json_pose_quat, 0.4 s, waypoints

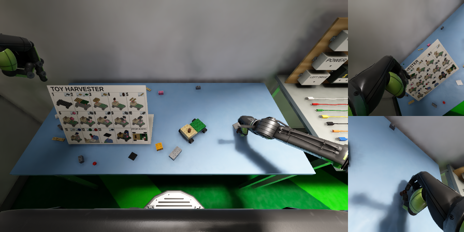R 463 -345 775, -1 -1 -100, 99 -11 -1, 3, tips 18 33 106, 19 59 108, 7 43 66, -10 40 59, -21 40 54. L 400 361 1172, 0 -1 -100, -98 18 0, 0, tips 21 -44 80, 18 -47 124, 6 -43 74, -10 -40 66, -22 -38 60. Base. Head 0 54. Camera 95 0 1415, 59 0 -81, 0 -100 0
{"right": {"position": [0.463, -0.345, 0.775], "rotation": [0.000, 0.745, 0.667, -0.005], "gripper": 0.003, "thumb": [0.018, 0.033, 0.106], "index": [0.019, 0.059, 0.108], "middle": [0.007, 0.043, 0.066], "ring": [-0.010, 0.040, 0.059], "little": [-0.021, 0.040, 0.054]}, "left": {"position": [0.400, 0.361, 1.172], "rotation": [0.002, 0.641, -0.767, 0.002], "gripper": 0.000, "thumb": [0.021, -0.044, 0.080], "index": [0.018, -0.047, 0.124], "middle": [0.006, -0.043, 0.074], "ring": [-0.010, -0.040, 0.066], "little": [-0.022, -0.038, 0.060]}, "base": [0.000, 0.000, 0.000], "head": [0.001, 0.943]}

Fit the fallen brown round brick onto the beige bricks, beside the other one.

{"right": {"position": [0.462, -0.266, 0.810], "rotation": [-0.002, 0.586, 0.811, -0.003], "gripper": 0.000, "thumb": [0.018, 0.036, 0.104], "index": [0.020, 0.053, 0.105], "middle": [0.007, 0.044, 0.064], "ring": [-0.011, 0.042, 0.057], "little": [-0.021, 0.041, 0.052]}, "left": {"position": [0.399, 0.361, 1.173], "rotation": [0.002, 0.641, -0.767, 0.003], "index": [0.018, -0.048, 0.125], "little": [-0.022, -0.039, 0.060]}, "head": [0.005, 0.939]}
